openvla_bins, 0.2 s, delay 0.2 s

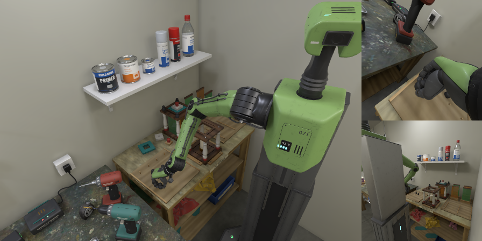R -112 355 1212, 5 81 59, -93 -17 32, 19, tips 14 28 124, 24 61 126, 7 61 125, -10 38 59. Base. Camera 1067, -5 -81 -58

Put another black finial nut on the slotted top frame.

133 133 106 140 119 117 11 128 128 128 128 128 128 128 128 128 128 128 128 128 128 128
